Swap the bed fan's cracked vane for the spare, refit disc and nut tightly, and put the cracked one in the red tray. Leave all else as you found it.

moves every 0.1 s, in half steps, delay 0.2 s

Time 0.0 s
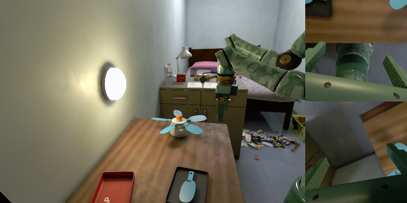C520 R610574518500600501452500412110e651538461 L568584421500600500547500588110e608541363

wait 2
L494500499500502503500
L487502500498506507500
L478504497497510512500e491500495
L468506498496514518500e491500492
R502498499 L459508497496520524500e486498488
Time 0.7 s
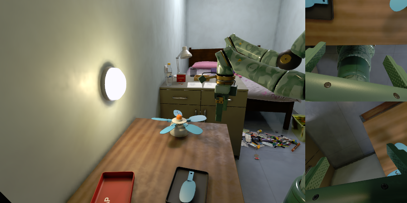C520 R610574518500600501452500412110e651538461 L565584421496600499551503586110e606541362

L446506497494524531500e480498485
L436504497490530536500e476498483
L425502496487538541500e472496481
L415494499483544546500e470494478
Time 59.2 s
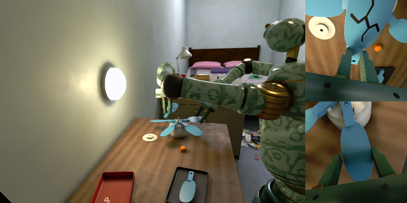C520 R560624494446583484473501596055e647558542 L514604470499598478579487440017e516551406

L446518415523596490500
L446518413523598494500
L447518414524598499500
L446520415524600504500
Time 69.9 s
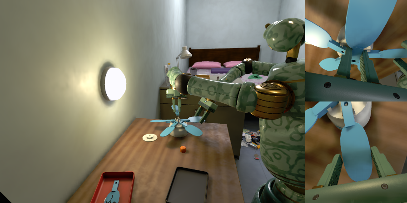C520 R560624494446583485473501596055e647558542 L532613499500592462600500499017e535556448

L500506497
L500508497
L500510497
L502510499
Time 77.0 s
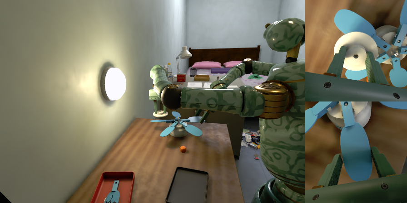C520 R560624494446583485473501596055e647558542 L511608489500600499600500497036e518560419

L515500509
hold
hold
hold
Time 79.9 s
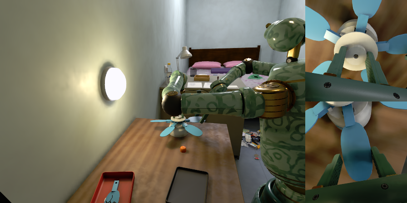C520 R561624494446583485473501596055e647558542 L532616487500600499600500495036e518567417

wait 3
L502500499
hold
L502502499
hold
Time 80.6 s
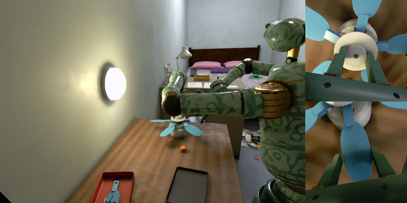C520 R560624494446583485473501596055e647558542 L532616487500600499600500495036e518567417

L503502498
hold
L500506497
L502506499
L502508499
L502510499
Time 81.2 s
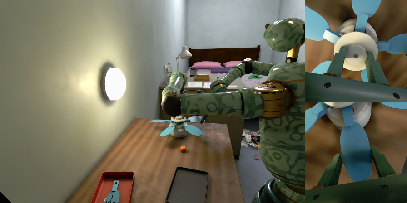C520 R560624494446583485473501596055e647558542 L532617487500600499600500495036e518568416

L502512499
hold
hold
hold
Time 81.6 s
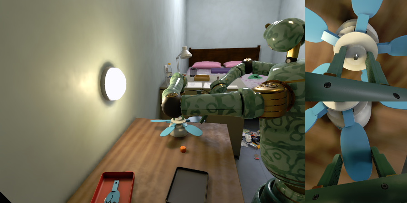C520 R560624494446583485473501596055e647558542 L532619487500600499600500495036e518569416

L502500499500500500518
hold
hold
hold
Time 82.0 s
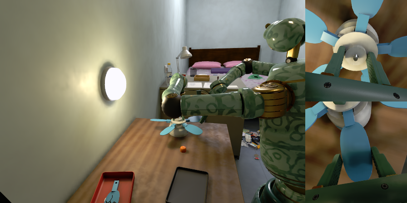C520 R560624494446583485473501596055e647558542 L533619487500600499600500495055e518569416

L500494500
L500482500
L500466497
L501452494
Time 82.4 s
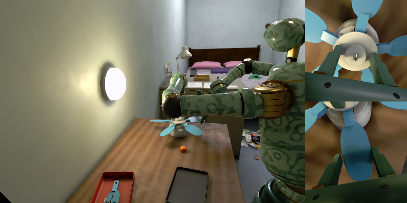C520 R560624494446583485473501596055e647558542 L532618487500600499600500495054e518568416

L502450486
L501458469
L501476446
L501496420
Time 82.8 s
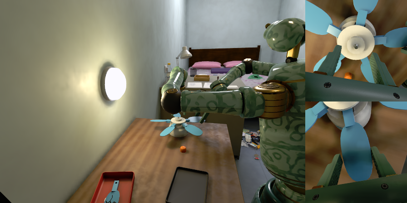C520 R560624494446583484473501596055e647558542 L532609484500600500600500495054e517563413

L501514402
L501526395
L501538395
L501548398
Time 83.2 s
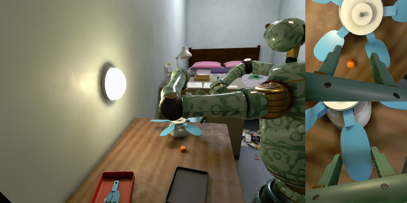C520 R560624494446583484473501596055e647558542 L532611462500600500600500495054e515565395

L499556412
L501562433
L501560456
L501546479
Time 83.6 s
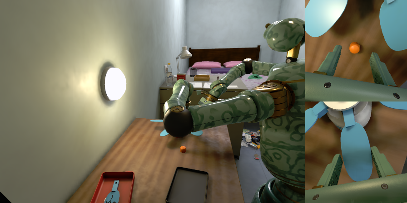C520 R560624494446583485473501596055e647558542 L532622446500600500600500495054e518568375

L499528493
hold
L502502499
hold
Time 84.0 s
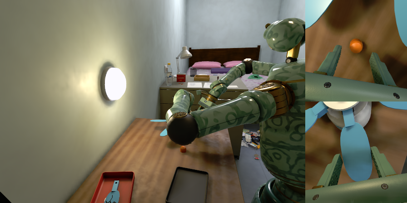C520 R560624494446583485473501596055e647558542 L532629443500600499600500495054e519570372

hold
L500508500
L501520502
L503534500
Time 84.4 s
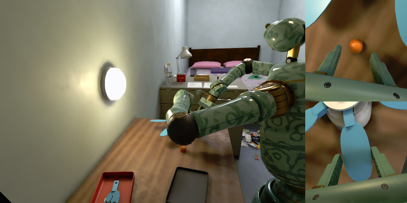C520 R560624494446583485473501596055e647558542 L532630443500600499600500495054e519571372

L502542499
L500536500
L500524500
L502512499
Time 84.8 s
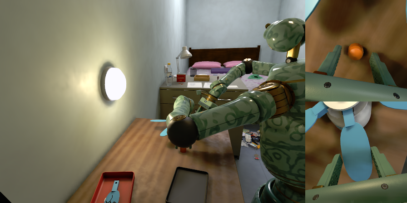C520 R560624494446583485473501596055e647558542 L533638444500600499600499495054e520573373

L502504499
hold
L500500500500500500460
L500498500500500500460
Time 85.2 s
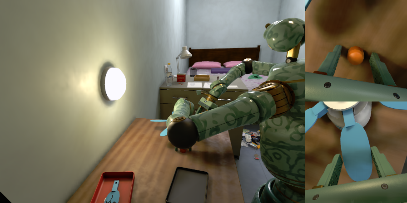C520 R560624494446583485473501596055e647558542 L533639443500600500600500495054e520574373

L502498499500500500460
L502498499500500500471
hold
hold
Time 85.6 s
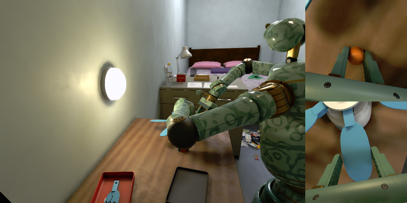C520 R560624494446583485473501596055e647558542 L533639443500600499600500495028e520574373

L500488500
L500472503
L500452516500498500500
L500434533500496500500e488480533
L501426553500492500500
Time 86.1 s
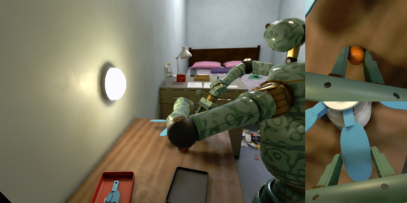C520 R560624494446583485473501596055e647558542 L532636444500600499600500495028e519573374

L501426568500490500500
L501432578500488500500
L502436583500486500500
L501440588500484500500
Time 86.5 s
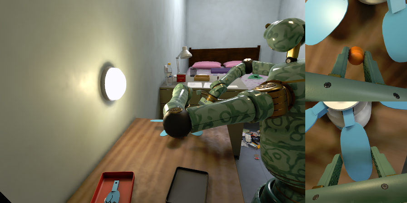C520 R560624494446583485473501596055e647558542 L532619458500600499600500503028e516569388

L501444588501486502500
L501458586501488502500
L501472578501492502500
L499496560501494502500
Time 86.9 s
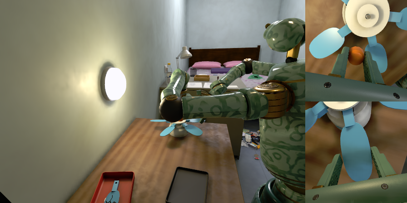C520 R560624494446583485473501596055e647558542 L532608475500600499599500512028e516564408

L498514540
L499526518
L501524507502500499500
L501514502
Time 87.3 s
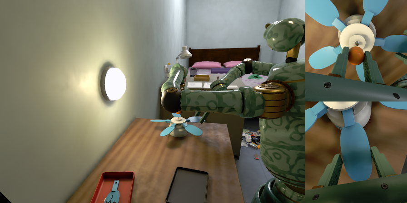C520 R560624494446583485473501596055e647558542 L532609487500600499599501516028e518565417

hold
L502500499
hold
hold
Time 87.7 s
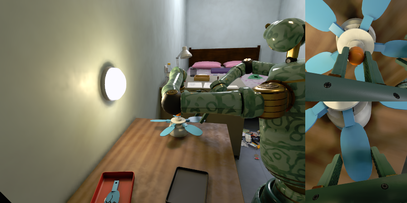C520 R560624494446583485473501596055e647558542 L532611487500600499599500516028e518566417

hold
L499502498
L499506498
L500510497
L502510499
L502510499
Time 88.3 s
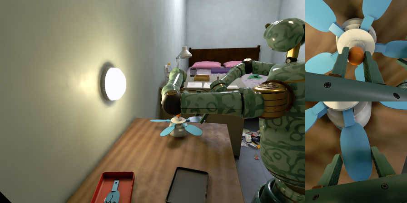C520 R560624494446583485473501596055e647558542 L532613487500600499599500516028e518567417

L500510500
L500510500
L502510499
L502510499
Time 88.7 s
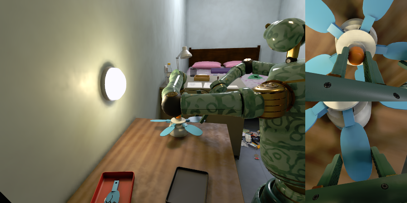C520 R560624494446583485473501596055e647558542 L532615487500600499599500516028e518568416

L500508497
hold
L499500498
hold
hold
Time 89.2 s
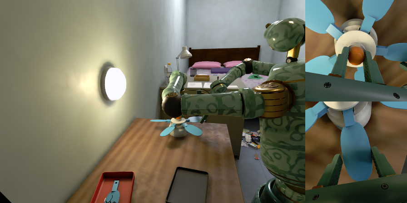C520 R561624494446583485473501596055e647558542 L532616487500600500599500516028e518569416

hold
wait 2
L500500497500548500500
L500500497498596501500
L500500497498618501500
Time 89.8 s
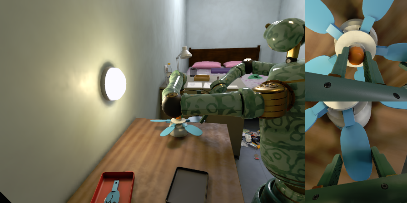C520 R560624494446583485473501596055e647558542 L532616487500600500600500504028e518568416

L500500497500618500500
L500500497500618500500
L499500498498618501500
L499500498498620501500
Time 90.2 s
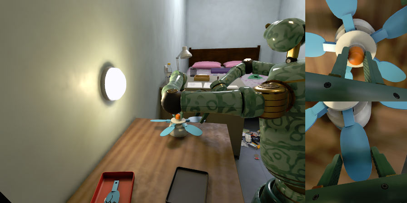C520 R560624494446583485473501596055e647558542 L533616487500600500576499435028e518563416

L499500498500620500500
L500500497500618500500
L500500497498618501500
L502500499498618501500
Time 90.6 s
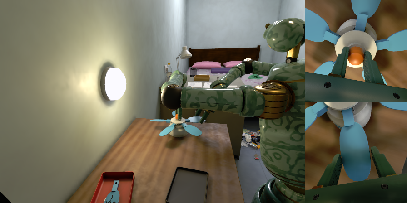C520 R560624494446583485473501596055e647558542 L532616487500600499488500401028e518559416

L500500500498620501500
L500500500498618501500
L500500500501618502500
L502500499501618502500
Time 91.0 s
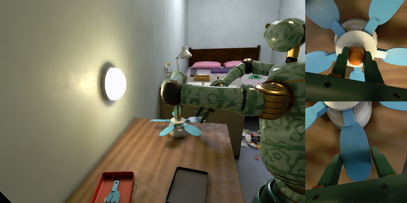C520 R560624494446583485473501596055e647558542 L532616486500600499416500445028e518555416

L502500499498620501500
L500500500498618501500
L500500500500618500500
L502500499500618500500
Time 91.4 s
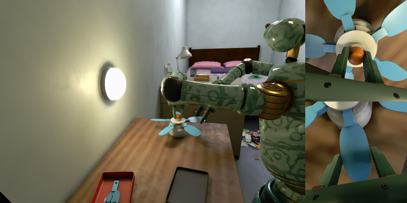C520 R560624494446583485473501596055e647558542 L532616487500600499404500529028e518551416

L502500499501618502500
L502500499501618502500
L502500499498618501500
L500500500498618501500
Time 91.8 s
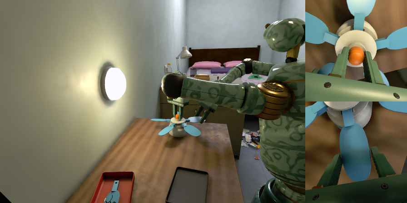C520 R560624494446583485473501596055e647558542 L532616487500600500450500587028e519548416

L502500499500618500500
L502500499500620500500
L502500499500618500500
L502500499498618501500
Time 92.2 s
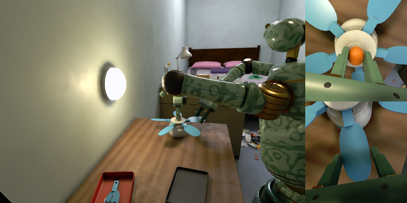C520 R560624494446583485473501596055e647558542 L532616487500600500534500594028e519546417

L502500499498610501520
L502500499500572500500
L500500497500528500500
hold
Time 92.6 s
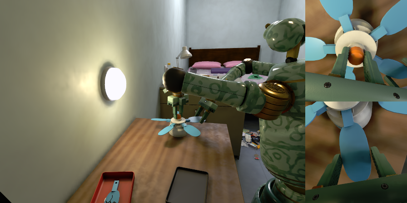C520 R560624494446583484473501596055e647558542 L532616487500600499591500541045e520544417

L502498499500490500500
L503498500500450500500
L500498500500404500500
L500498500500382500500
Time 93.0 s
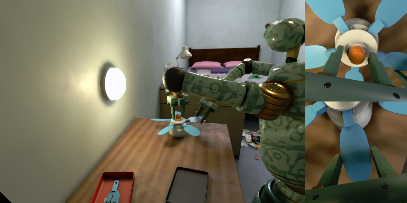C520 R560624494446583485473501596055e647558542 L532616487500600500591500542048e520544417

L502500499500378500500
L502500499502378499500
L500498500503378500500
L500498497500378500500
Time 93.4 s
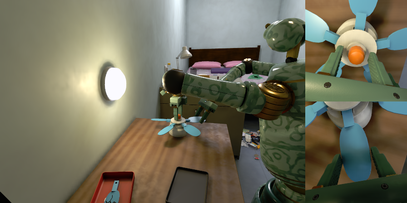C520 R560624494446583485473501596055e647558542 L532616487500600499529501596048e519547417

L502498499500378500500
L502500499500378500500
L500500500500378500500
L500498500502378499500e499508498
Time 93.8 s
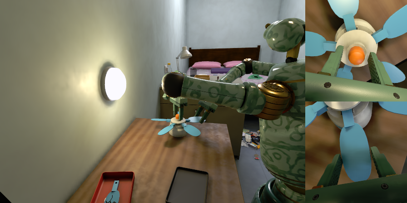C520 R560624494446583485473501596055e647558542 L532616487500600499443500582048e519550417

L502498499501380502500
L502498499501378502500
L502500499500378500500
L502500499502378499500
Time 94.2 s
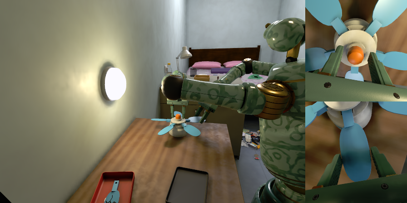C520 R560624494446583485473501596055e647558542 L532616487499600499400499496048e518552416

L502498499500378500500
L500498497500378500500
L500498500500378500500
L502500499500378500500
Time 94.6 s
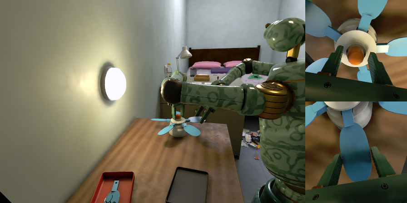C520 R560624494446583485473501596055e647558542 L532616487500600499432499426048e518556416

L502500499500378500500
L502498499501378502500
L502498499500386500460
L502500499500422500460
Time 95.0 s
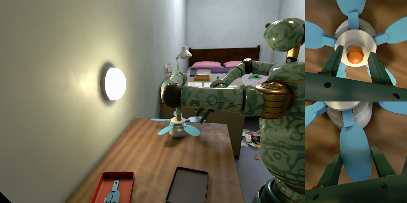C520 R560624494446583485473501596055e647558542 L532616487500600499526499404048e518560416

L500500500500462500461
hold
hold
hold
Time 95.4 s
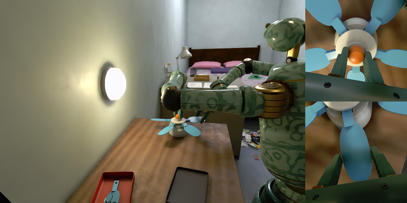C520 R560624494446583485473501596055e647558542 L532616487500600499560499420028e518562416

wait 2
L502500499501550502500
L502500499501600502500
L502500499500620500500
L500500500500624500500
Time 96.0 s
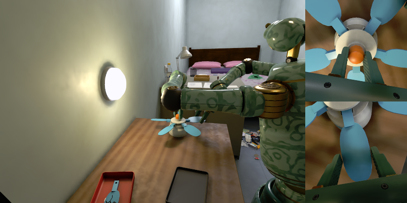C520 R560624494446583485473501596055e647558542 L532616487500600499529499404028e518560416

L500500500500622500500
L502500499500622500500
L502500499500622500500
L502500499500622500500
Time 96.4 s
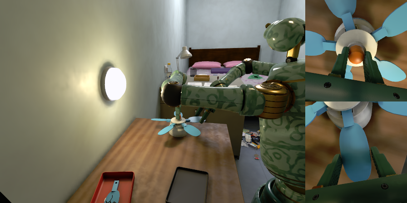C520 R560624494446583485473501596055e647558542 L532616487500600499443499418028e518556417

L502500499500622500500
L502500499500624500500
L502500499500622500500
L503500498500622500500
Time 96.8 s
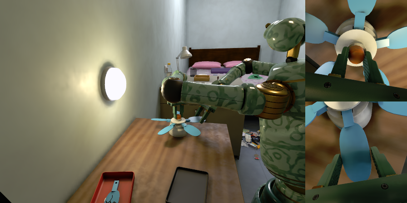C520 R560624494446583485473501596055e647558542 L532616487499600499400499493028e518552417

L503500498500622500500
L503500498498622501500
L503500498498622501500
L503500498498624501500
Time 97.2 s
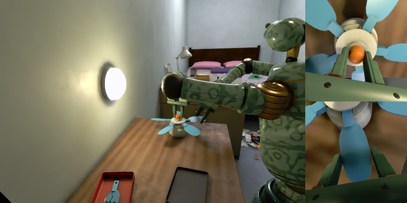C520 R560624494446583484473501596055e647558542 L532616487499600500432500573028e519549416

L502500499497622500500
L502500499497622500500
L500500497498622501500
L502500496498622501500
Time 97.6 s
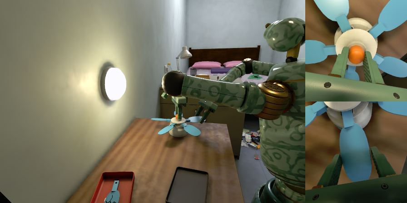C520 R560624494446583485473501596055e647558542 L532616487500600500515500599028e519546417

L500500497498622501500
L502500499498614501520
L502500499498572501500
L502500499498528501500
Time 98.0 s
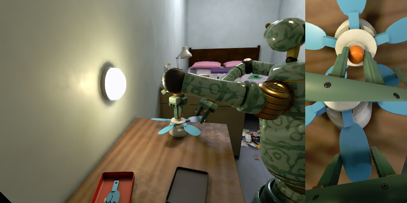C520 R560624494446583485473501596055e647558542 L532616487500600500580500560028e520544417

hold
L500498500500492500500
L500498500501450502500
L500498500501406502500
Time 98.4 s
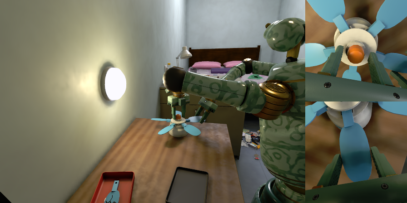C520 R560624494446583485473501596055e647558542 L533616487500600499591500541048e520544417

L500498500502384499500
L502498499502380499500
L500500497500380500500
L499500498500378500500
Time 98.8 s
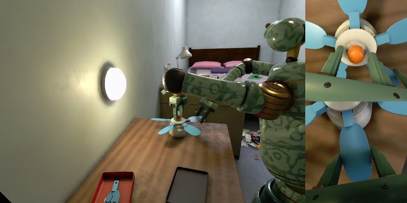C520 R560624494446583485473501596055e647558542 L533616487500600500536500593048e519546417

L500500500502378499500
L500498500503380500500
L502498499500380500500
L502498499500380500500
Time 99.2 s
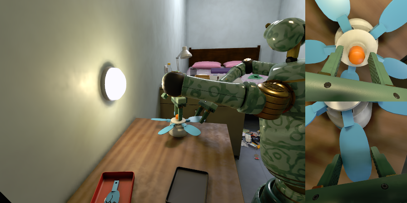C520 R560624494446583485473501596055e647558542 L532616487500600500459500591048e519549416

L502500499500380500500e498510497
L502500499500380500500
L502498499500380500500
L500498500501380502500
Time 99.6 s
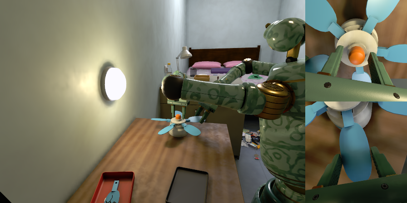C520 R560624494446583485473501596055e647558542 L533616487500600499401500516048e518552416

L500500500501380502500
L502500499502378499500
L500500497502378499500
L500498497500380500500
